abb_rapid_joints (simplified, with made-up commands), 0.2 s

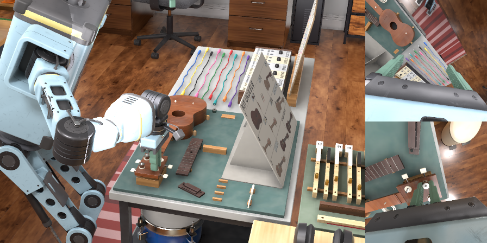R joints 87 69 -77 129 -104 87 77, 368 -303 883, 0 0 -100, -30 -95 0, 15. L joints 151 58 -90 114 123 -110 87, 365 282 1210, 0 0 -100, -42 91 0, 110. Torso joints 437. Base. Camera 494 -1782 1878, -3 87 -49, 100 4 1
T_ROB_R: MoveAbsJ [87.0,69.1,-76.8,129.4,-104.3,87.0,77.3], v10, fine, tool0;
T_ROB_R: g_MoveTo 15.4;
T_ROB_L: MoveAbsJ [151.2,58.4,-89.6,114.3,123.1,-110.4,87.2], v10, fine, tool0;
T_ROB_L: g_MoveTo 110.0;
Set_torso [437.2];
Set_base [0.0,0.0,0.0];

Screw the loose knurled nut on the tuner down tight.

T_ROB_R: MoveAbsJ [86.4,68.8,-76.8,129.0,-104.8,86.8,107.0], v20, fine, tool0;
T_ROB_R: g_MoveTo 0.0;
T_ROB_L: MoveAbsJ [151.0,58.4,-89.7,114.3,123.0,-110.3,87.1], v10, fine, tool0;
Set_base [-0.1,0.1,0.0];
